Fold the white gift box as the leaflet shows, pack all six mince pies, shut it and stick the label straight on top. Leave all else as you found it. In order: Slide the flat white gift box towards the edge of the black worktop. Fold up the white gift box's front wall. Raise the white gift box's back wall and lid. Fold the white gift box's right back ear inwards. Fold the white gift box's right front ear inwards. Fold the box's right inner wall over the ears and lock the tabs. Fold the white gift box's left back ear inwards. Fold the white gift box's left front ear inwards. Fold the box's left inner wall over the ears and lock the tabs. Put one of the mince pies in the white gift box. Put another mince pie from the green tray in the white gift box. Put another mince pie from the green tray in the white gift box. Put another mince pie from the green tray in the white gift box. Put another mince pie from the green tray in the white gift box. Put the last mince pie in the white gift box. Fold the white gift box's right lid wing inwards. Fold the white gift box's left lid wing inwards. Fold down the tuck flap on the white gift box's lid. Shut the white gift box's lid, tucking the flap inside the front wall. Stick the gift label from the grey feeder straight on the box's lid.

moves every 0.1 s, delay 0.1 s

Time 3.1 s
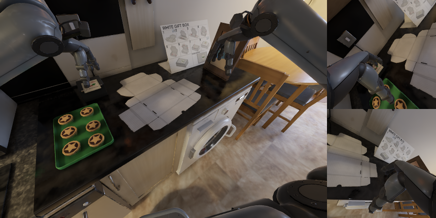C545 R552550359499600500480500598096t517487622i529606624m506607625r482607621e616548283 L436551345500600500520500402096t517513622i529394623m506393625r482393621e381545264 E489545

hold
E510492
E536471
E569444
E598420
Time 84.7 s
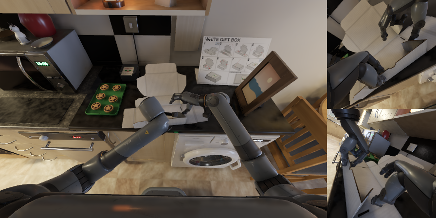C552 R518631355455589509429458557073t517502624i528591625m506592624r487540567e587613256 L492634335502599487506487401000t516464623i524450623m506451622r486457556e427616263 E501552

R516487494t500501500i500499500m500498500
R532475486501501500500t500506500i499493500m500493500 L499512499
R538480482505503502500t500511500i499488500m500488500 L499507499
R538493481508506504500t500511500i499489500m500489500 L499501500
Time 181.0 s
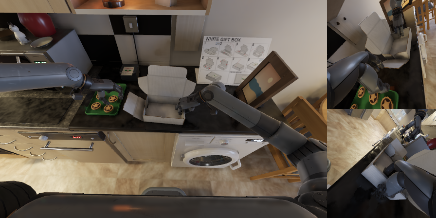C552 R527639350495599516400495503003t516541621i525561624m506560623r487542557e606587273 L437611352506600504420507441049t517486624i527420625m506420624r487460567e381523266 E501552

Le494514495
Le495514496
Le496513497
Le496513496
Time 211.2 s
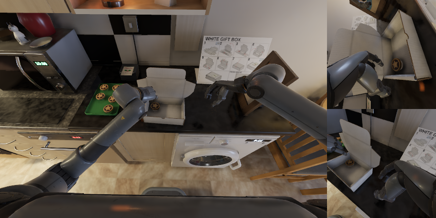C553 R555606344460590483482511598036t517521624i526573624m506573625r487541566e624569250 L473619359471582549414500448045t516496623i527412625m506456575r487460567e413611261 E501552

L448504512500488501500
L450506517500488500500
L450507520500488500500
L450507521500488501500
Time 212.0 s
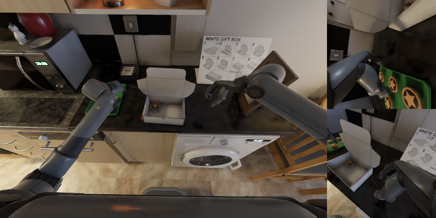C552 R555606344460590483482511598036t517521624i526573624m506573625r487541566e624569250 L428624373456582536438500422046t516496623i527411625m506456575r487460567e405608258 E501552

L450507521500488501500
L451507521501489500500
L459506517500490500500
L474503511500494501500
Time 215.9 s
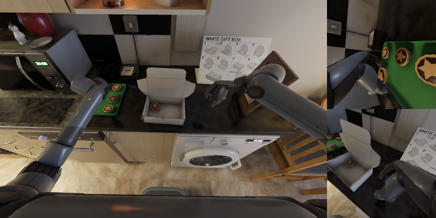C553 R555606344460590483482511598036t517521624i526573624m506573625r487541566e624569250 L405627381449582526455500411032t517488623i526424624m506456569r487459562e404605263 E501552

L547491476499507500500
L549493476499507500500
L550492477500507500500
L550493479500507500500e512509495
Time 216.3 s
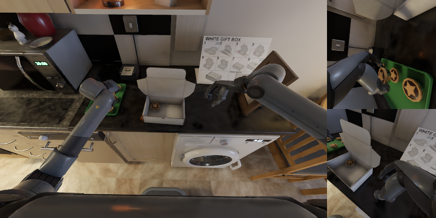C552 R555606344460590483482511598036t517521624i526573624m506573625r487541566e624569250 L425623371451582531446500416031t517488623i526424624m506456569r487459562e405608257 E501552

L550493481499507499500e514508499
L551493483499507499500
L551493485500507500500
L552493488500508500500
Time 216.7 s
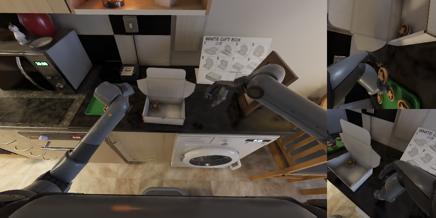C552 R555606344460590483482511598036t517521624i526573624m506573625r487541566e624569250 L448620363456582536437500422031t517487623i526424624m506456569r487459562e411612257 E501552

L553493490500508500500
L553493490500507500500
L553493491499507500500
L553494491499507499500
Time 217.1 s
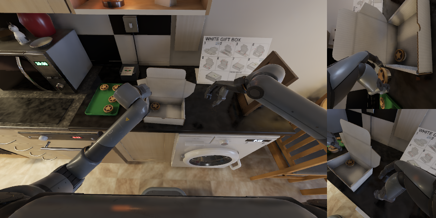C552 R555606344460590483482511598036t517521624i526573624m506573625r487541566e624569250 L471617358459582541429500430031t517487623i526424624m506456569r487459562e418614262 E501552

L552495492500507499500
L550499498500508500500
L546503505500508500500
L535508511500506499500
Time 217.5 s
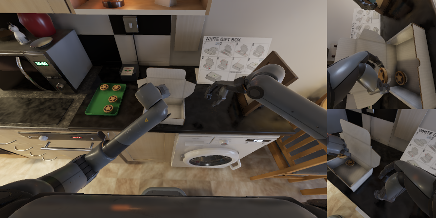C552 R555606344460590483482511598036t517521624i526573624m506573625r487541566e624569250 L494616357464582545421499438031t517487623i526424624m506456569r487459562e429613270 E501552

L523510513500504499500
L510506508
L502502502
L499500500
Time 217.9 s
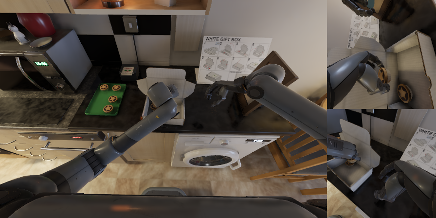C553 R555606344460590483482511598036t517521624i526573624m506573625r487541566e624569250 L503619361467582546418500442031t517487623i526424624m506456569r487459562e435612274 E501552

hold
L500503500
L501519502
L501535504
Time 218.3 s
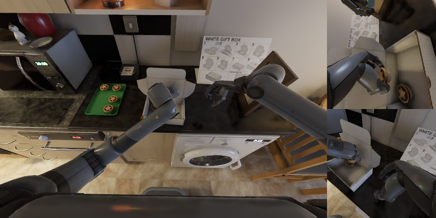C552 R555606344460590483482511598036t517521624i526573624m506573625r487541566e624569250 L503620361467582547418500442031t517487623i526424624m506456569r487459562e435612274 E501552

L500538503
L500533502t499496500i500503500
L500526501
L500519501
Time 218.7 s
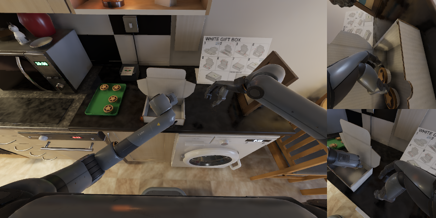C552 R555606344460590483482511598036t517521624i526573624m506573625r487541566e624569250 L503636362467582546419500442030t516487623i526424624m506456569r487459562e434614270 E501552

L500512500
Lt501496500i500504500
L500501500
L500500500
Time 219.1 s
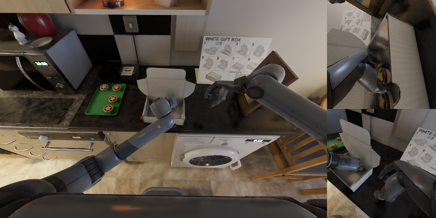C552 R555606344460590483482511598036t517521624i526573624m506573625r487541566e624569250 L503640362467582547418500442030t516486624i526424625m506456569r487459562e434615269 E501552

hold
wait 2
Lt501497500i500503500
Lt500499500i500501500
Lt500501500i500499500
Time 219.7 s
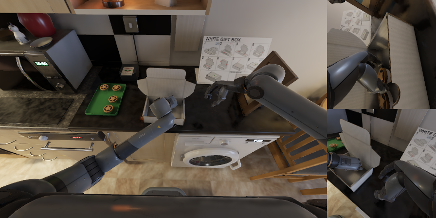C552 R555606344460590483482511598036t517521624i526573624m506573625r487541566e624569250 L503640363467582547418500442029t516486624i526424625m506456569r487459562e434615269 E501552

Lt500502500i500499500
Lt500502500i500498500
Lt500503500i500497500
Lt500505500i501494500m500500501r500500501
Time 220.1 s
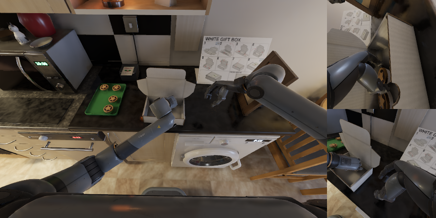C552 R555606344460590483482511598036t517521624i526573624m506573625r487541566e624569250 L503640363467582547418500442032t516488624i526423625m506456569r487459562e434615269 E501552

Lm500500503r500501503
Lt500501500m500500504r500501504
Lt501500500m500500504
L501498499t501499500r500500502
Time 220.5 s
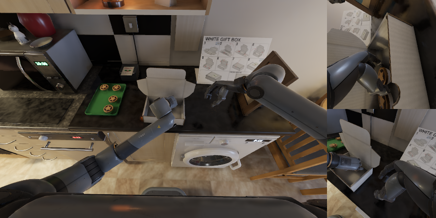C552 R555606344460590483482511598036t517521624i526573624m506573625r487541566e624569250 L503640363467582547418500442039t516492624i527417625m506456572r487460564e434615269 E501552

L505488493
L508476487r500500501
L504465488
L497460492t500503500i500496500
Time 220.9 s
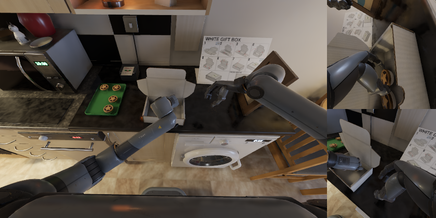C553 R555606344460590483482511598036t517521624i526573624m506573625r487541566e624569250 L505635360467582547418500442038t517491624i527417625m506456574r487460566e435615269 E501552

L488466495500496498500t500506500i501494500
L479476498499491494500t500505500
L472487499499487492500
L469495500499485491500
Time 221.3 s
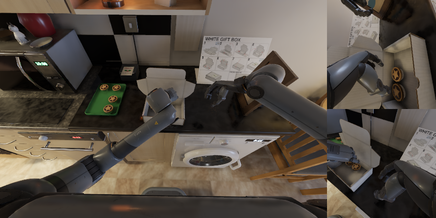C552 R555606344460590483482511598036t517521624i526573624m506573625r487541566e624569250 L500620357468584544422504437045t517496624i527412625m506456574r487460567e434615269 E501552

L468498499499484490500
L468499499499484489500
L468499499499484490500
L468499499499484490500
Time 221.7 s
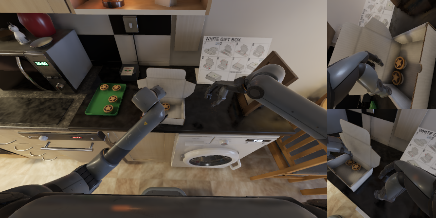C552 R555606344460590483482511598036t517521624i526573624m506573625r487541566e624569250 L487619356472589536440513421047t517497624i527411625m506456574r487460567e432618261 E501552

L468499499500484490500
L468499500499484490500
L468500501499484490500
L468501502499484490500
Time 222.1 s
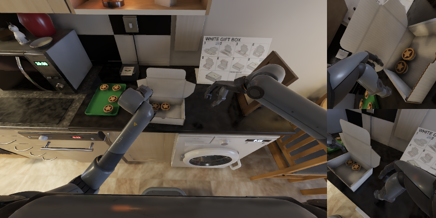C552 R555606344460590483482511598036t517521624i526573624m506573625r487541566e624569250 L473619356479594529464520409047t517497624i527411625m506456574r487460567e431620254 E501552

L468502504499484490500e498502492
L469503507499484490500e493500497
L470505510499484490500e492499500
L471505512500485490500e498499502
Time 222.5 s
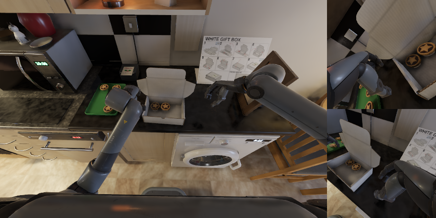C552 R555606344460590483482511598036t517521624i526573624m506573625r487541566e624569250 L459620357488597523490522403047t517497624i527411625m506456574r487460567e430620250 E501552

L471505514500485490500e504500503
L472505514499484489500e500499506
L473506514499484489500e494497508
L472506514499484490500e495497509
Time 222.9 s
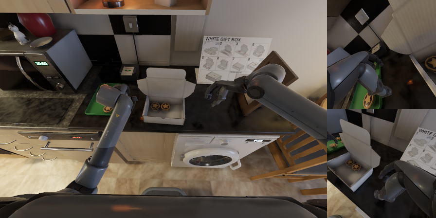C552 R555606344460590483482511598036t517521624i526573624m506573625r487541566e624569250 L447622363499598520517520404047t517497624i527411625m506456574r487460567e430620252 E501552

L471505515500484490500e501498509
L472505514500484490500
L473505514499484490500
L473506514499484490500e499496512
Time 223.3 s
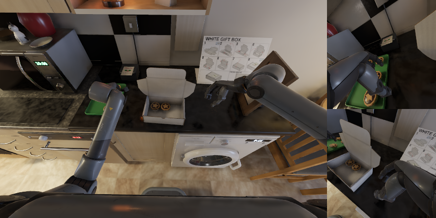C552 R555606344460590483482511598036t517521624i526573624m506573625r487541566e624569250 L435625369510597520543514411047t517497624i527411625m506456574r487460567e430619256 E501552

L472506514499485490500e491494512
L472506513499485490500e492494512
L477505511500487492500e497496511
L482504508500490494500
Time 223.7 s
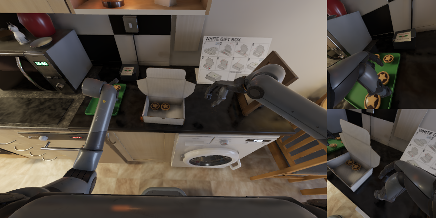C552 R555606344460590483482511598036t517521624i526573624m506573625r487541566e624569250 L423628375521595522564504423047t517497624i527411625m506456574r487460567e428617262 E501552

L491501504500494497500
hold
hold
hold
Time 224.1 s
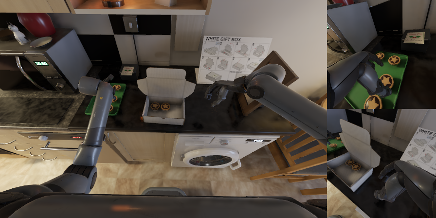C553 R555606344460590483482511598036t517521624i526573624m506573625r487541566e624569250 L418628378524594524571500430047t517497624i527411625m506456574r487460567e428616264 E501552

hold
hold
L500514500
L499528500
L499529499
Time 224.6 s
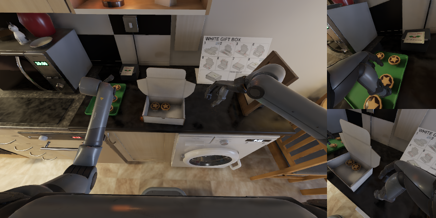C552 R555606344460590483482511598036t517521624i526573624m506573625r487541566e624569250 L418631378524594524571500430047t517497624i527411625m506456574r487460567e429616263 E501552

L499521499
L500511499
hold
L500500500
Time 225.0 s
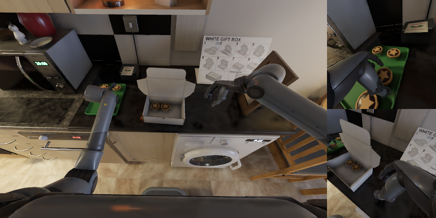C552 R555606344460590483482511598036t517521624i526573624m506573625r487541566e624569250 L418640377524594524571500430047t517497624i527411625m506456574r487460567e430617261 E501552

Lt500498500i500502500
Lt500496500i499505500
hold
Lt500496500i500505500
Lt500497500i500505500
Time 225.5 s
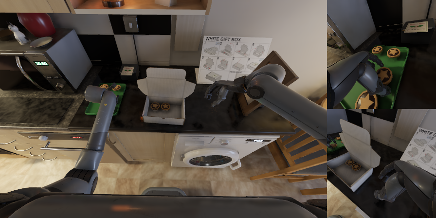C552 R555606344460590483482511598036t517521624i526573624m506573625r487541566e624569250 L418640378524594524571500430041t517493624i527415625m506456574r487460567e430617261 E501552

Lt500497500i500505500
Lt500497500i500505500
Li500505500
Lt500502500i500501500
Lt500498500i500503500r500500499
Lt500497500m500500497r500500497
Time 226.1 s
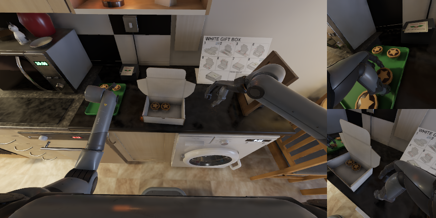C552 R555606344460590483482511598036t517521624i526573624m506573625r487541566e624569250 L418640378524594524571500430036t517491624i526422625m506456574r487460567e430617261 E501552

Lt500496500i499504499
Lt500496500i499505499m500500497r500500497
Lm500500497
Lt501495500r500499498
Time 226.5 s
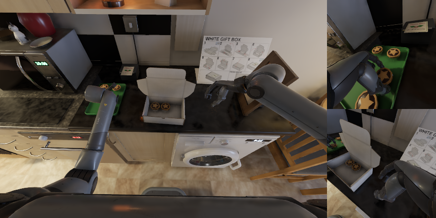C552 R555606344460590483482511598036t517521624i526573624m506573625r487541566e624569250 L418640378524594524571500430034t516490624i526423625m506456571r487460563e430617261 E501552

L501496500i500503500
L502479499
L506461496
L519463487e501500500
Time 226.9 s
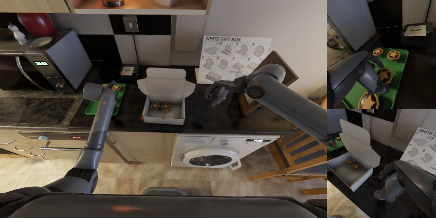C553 R555606344460590483482511598036t517521624i526573624m506573625r487541566e624569250 L419634377524594524571500430033t517489624i526423625m506456569r487459562e430617261 E501552

L533474479e496502490
L541483476i500505500e500504487
L546488477e502504490
L550491481e502502496
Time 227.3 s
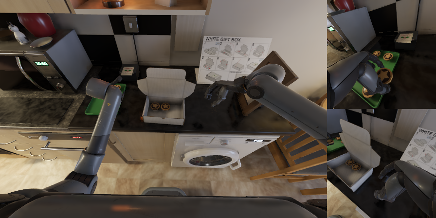C552 R555606344460590483482511598036t517521624i526573624m506573625r487541566e624569250 L433623369524594525571501430032t517489624i526424625m506456569r487459562e430618259 E501552

L552492486e506501502
L553491489e504498508
L554492490e505497512
L553492490e505495516
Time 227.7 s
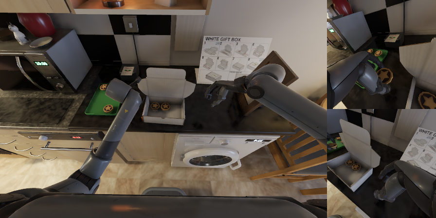C552 R555606344460590483482511598036t517521624i526573624m506573625r487541566e624569250 L456620363523594525571501430032t517489624i526424625m506456569r487459562e431618259 E501552

L553492490e509495517
L553492490e509493520
L554492490t500495499i500504499e509491524
L553492490e513490524
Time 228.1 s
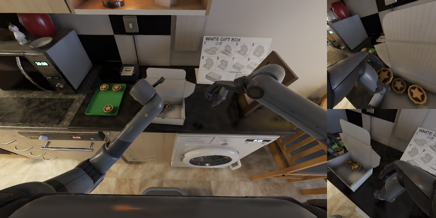C552 R555606344460590483482511598036t517521624i526573624m506573625r487541566e624569250 L479616358523594525571501430032t517489624i526425625m506456569r487459562e435616267 E501552

L552493490e523492520
L551496493e530494515
L549500498e532493512
L544510508500501499500e529492510
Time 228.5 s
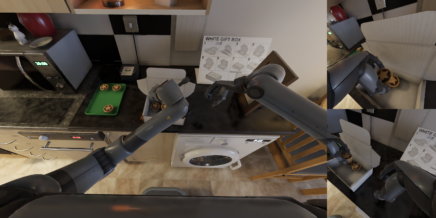C552 R555606344460590483482511598036t517521624i526573624m506573625r487541566e624569250 L502614355523594525571501430031t516488623i526425625m506456569r487459562e444612276 E501552

L536517515e523492509
L519513511e513495506
L505504504
hold
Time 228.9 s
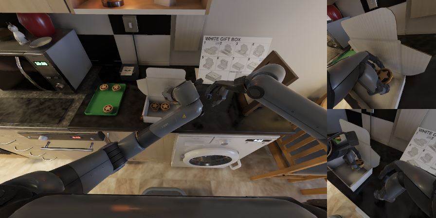C553 R555606344460590483482511598036t517521624i526573624m506573625r487541566e624569250 L515619359524594524571500429031t516488623i526425625m506456569r487459562e454609279 E501552

hold
hold
hold
L502520502
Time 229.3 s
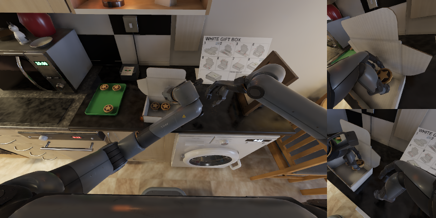C552 R555606344460590483482511598036t517521624i526573624m506573625r487541566e624569250 L515619359524594524571500429030t516488623i526425625m506456569r487459562e454609280 E501552

L502538503
L502540502
L502532501
L502525500e496501498
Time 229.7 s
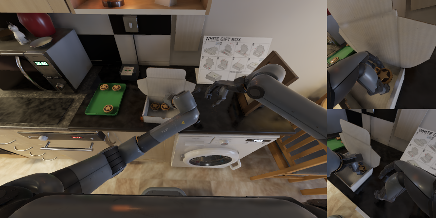C552 R555606344460590483482511598036t517521624i526573624m506573625r487541566e624569250 L516633360524594524571500429030t516487623i526425625m506456569r487459562e453611277 E501552

L501519500e493498503
L500511501e493497506
L499505500e495498506
hold
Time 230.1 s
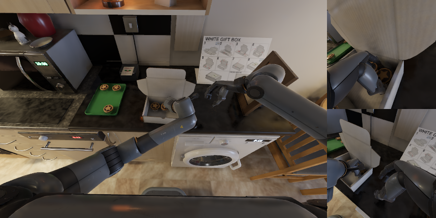C552 R555606344460590483482511598036t517521624i526573624m506573625r487541566e624569250 L516640360524594524571500429030t516487623i526425625m506456569r487459562e451611277 E501552

hold
hold
L500500500
hold
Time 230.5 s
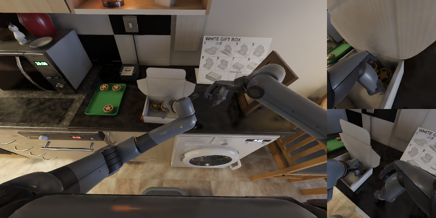C552 R555606344460590483482511598036t517521624i526573624m506573625r487541566e624569250 L516640360524594524571500429030t516487623i526425625m506456569r487459562e450610278 E501552

Lt500499500i500501500
Lt500501500i500499500
Lt500502500i500498500
Lt500502500i500498500
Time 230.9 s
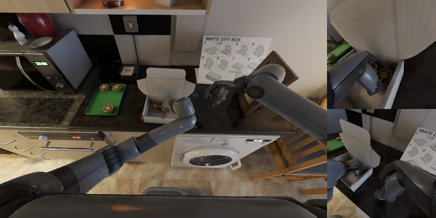C552 R555606344460590483482511598036t517521624i526573624m506573625r487541566e624569250 L516640360524594524571500429032t516488623i526424625m506456569r487459562e450610278 E501552

Lt500503500i500498500
Lt500505500i500494500m500500501r500500501
Lt501503500m500500503r500501503
Lt501500500m500500504r500501504
Li500498500m500500504
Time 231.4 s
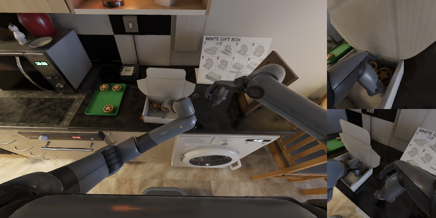C552 R555606344460590483482511598036t517521624i526573624m506573625r487541566e624569250 L516640360524594524571500429039t517493623i527418625m506456571r487459564e450610278 E501552

L499498499r500500502
L496486497t500499501
L493473494m500500501r500500501
L490463493
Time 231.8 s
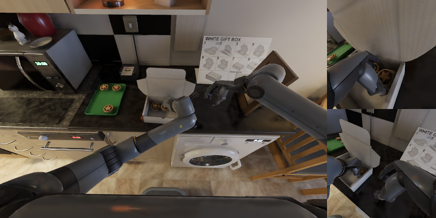C553 R555606344460590483482511598036t517521624i526573624m506573625r487541566e624569250 L515636359524594524571500429038t517491623i527417625m506456574r487460566e450611278 E501552

L487459493t500503500i500497500e494497505
L476467491500499500500t500506500i501494500e486500501
L464480489t500505500e477505493
L455490489499498501500e470507486
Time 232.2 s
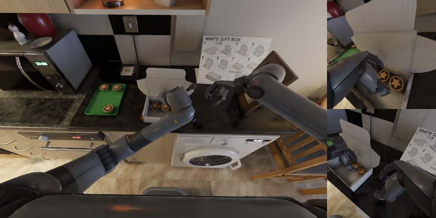C552 R555606344460590483482511598036t517521624i526573624m506573625r487541566e624569250 L506621356525594525571500430044t517495624i527413625m506456575r487460567e445610278 E501552

L450497491e467507483
L449500498500498500500e467505483
L450501507500497500500e469501486
L451502515e473497491
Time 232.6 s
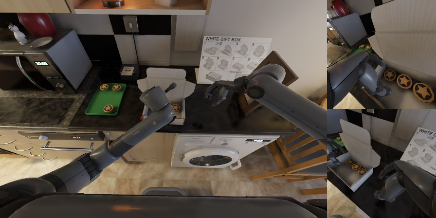C552 R555606344460590483482511598036t517521624i526573624m506573625r487541566e624569250 L485620354524594525573500432047t517497624i527411625m506456575r487460567e432613271 E501552

L451503521500498501500e475496494
L451503524500498500500e478495497
L451503524500497500500e479494497
L451502523e481492498
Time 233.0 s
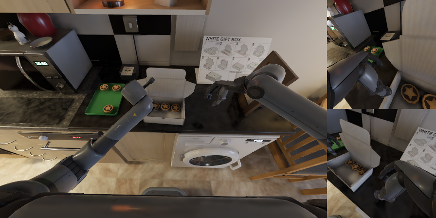C552 R555606344460590483482511598036t517521624i526573624m506573625r487541566e624569250 L464621363523594525575499434047t517497624i527411625m506456575r487460567e421612268 E501552

L451502523500498500500e482492499
L452502524500498500500e484491501
L452503525501498501500e485491503
L453504527501497501500e487490506
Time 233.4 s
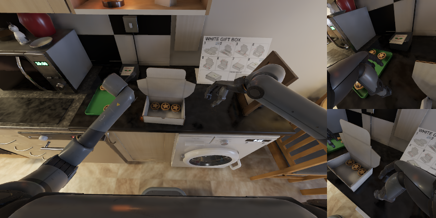C552 R555606344460590483482511598036t517521624i526573624m506573625r487541566e624569250 L442622373522594526577499436047t517497624i527411625m506456575r487460567e413608268 E501552

L454505527
L455505528500498500500
L455506530500498500500
L456507531501497500500
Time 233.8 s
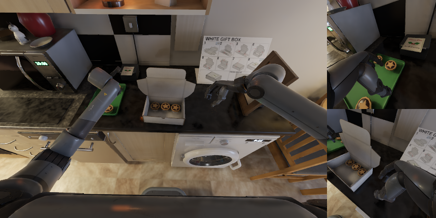C552 R555606344460590483482511598036t517521624i526573624m506573625r487541566e624569250 L422624386521594526579499439047t517497624i527411625m506456575r487460567e408603272 E501552

L457507532
L457507532501498501500
L459507530500498501500e501480523
L471505521501498500500e501484517
